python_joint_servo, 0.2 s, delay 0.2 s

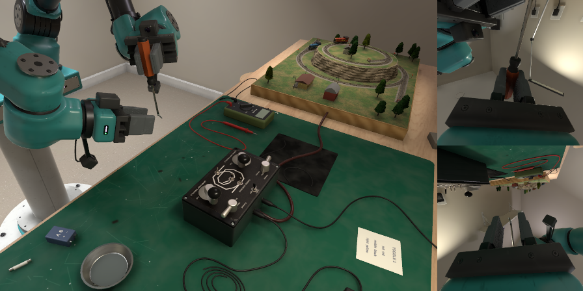R joints 1 53 64 66 48 -114, 826 -116 146, 47 83 -30, -88 47 -9, 30. L joints -16 53 82 -65 -42 26, 833 -94 263, 53 -85 -4, 85 52 10, 17. Camera 1196 -489 465, -37 71 -60, 87 49 4
right.servo_j([0.020, 0.921, 1.113, 1.160, 0.846, -1.996])
right.gripper.move(0.030)
left.servo_j([-0.281, 0.928, 1.435, -1.129, -0.732, 0.448])
left.gripper.move(0.017)

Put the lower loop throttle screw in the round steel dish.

right.servo_j([0.017, 0.926, 1.107, 1.158, 0.845, -1.988])
left.gripper.move(0.000)
